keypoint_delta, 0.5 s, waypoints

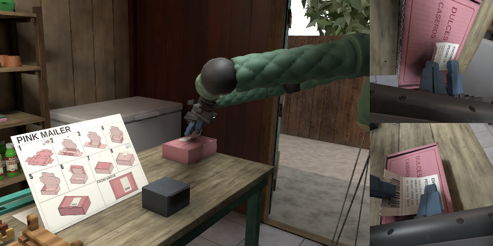R 20 443 1620, -46 65 -61, -79 1 61, 0. L 69 416 1572, -27 94 21, -74 -34 57, 0. Base. Camera 538, 0 23 97, 100 -2 0

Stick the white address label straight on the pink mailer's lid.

R500516498497498500497498501 L500499501498499502504502497 B500500500
